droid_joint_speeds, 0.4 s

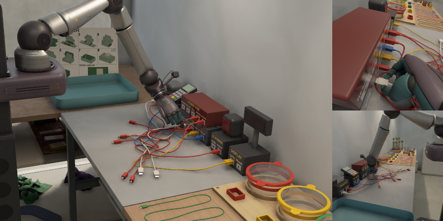R joints -22 74 -13 82 116 -36 1, 626 -20 33, 46 -5 -89, -11 -99 0, 4, tips 13 33 124, 16 60 125, 7 45 63, -10 43 56, -22 42 51. Torso joints 810. Base. Camera -230 -1652 799, 41 84 -36, 91 -42 4

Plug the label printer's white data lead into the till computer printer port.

[0.05, 0.01, 0.06, -0.09, 0.06, -0.06, -0.09, 1.00, 0.000, 0.003, -0.003, 0.000, 0.000, 0.000, 0.000, 0.000, 0.000, 0.000, 0.000, 0.000, 0.000, 0.000, 0.000, 0.000, 0.000, 0.000, 0.000]
